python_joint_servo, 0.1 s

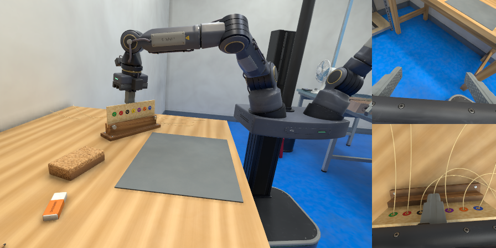R joints 36 53 -83 61 -127 -77 38, 213 -747 884, -9 -9 -99, -69 72 0, 0. L joints -1 17 -5 128 66 35 57, 408 76 937, 32 -73 -60, -88 -46 10, 110. Torso joints 462. Camera 963 -636 1077, -94 12 -31, 11 99 7
right.servo_j([0.634, 0.928, -1.454, 1.065, -2.213, -1.335, 0.662])
right.gripper.move(0.000)
left.servo_j([-0.015, 0.290, -0.085, 2.238, 1.153, 0.607, 0.994])
left.gripper.move(0.110)
torso.move(0.462)

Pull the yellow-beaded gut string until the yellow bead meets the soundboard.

right.servo_j([0.634, 0.928, -1.454, 1.064, -2.213, -1.336, 0.663])
right.gripper.move(0.015)
